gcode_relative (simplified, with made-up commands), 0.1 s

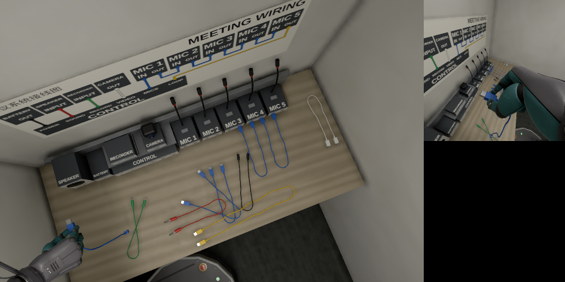R 620 -24 587, 47 -1 -88, -7 -100 -3, 0, tips 15 37 121, 16 62 122, 7 32 76, -8 29 71, -16 29 62. Base. Camera 546 -397 1404, 17 -7 -98, -42 -91 0

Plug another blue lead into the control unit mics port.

G4 P0
